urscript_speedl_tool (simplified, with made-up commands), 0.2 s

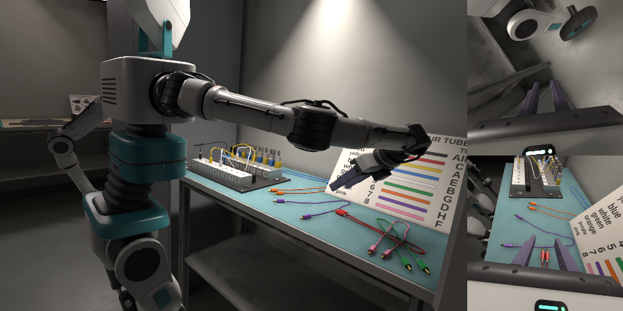R 351 259 823, -32 68 65, 89 -1 45, 50. L -468 694 1182, 51 85 13, -84 52 -16, 30. Base. Camera 1207, 1 21 98, 100 -5 0

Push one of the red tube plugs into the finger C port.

right: speedl(in_tool([-0.089, 0.005, 0.048, 0.00, 0.02, 0.09]), a=5)
right: rq_move(155)
left: speedl(in_tool([0.000, 0.000, 0.000, 0.00, 0.00, 0.00]), a=5)
left: rq_move(196)
set_base([0.000, 0.000, 0.00])
